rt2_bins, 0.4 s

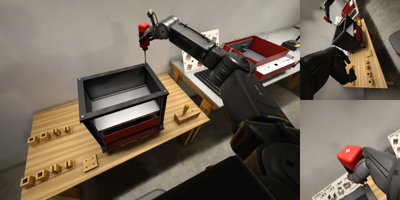R 765 -251 584, 50 69 -52, 78 -62 -7, 21, tips 0 21 101, 19 53 103, 4 56 106, -11 70 102, -26 67 92. L 313 513 490, 17 5 -98, -46 89 -3, 8, tips 14 -25 90, 14 -55 92, 5 -37 62, -8 -33 55, -18 -33 50. Base. Head -23 49. Camera 122 -29 857, 61 -26 -75, -40 -92 0

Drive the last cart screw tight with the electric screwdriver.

0 129 128 128 128 128 128 238 128 128 128 128 128 128 128 128 128 128 128 128 128 128 128 128 128 128 128 128 128 228 128 128 128 128 128 128 128 128 128 128 128 128 128 128 128 128 128 128 128 128
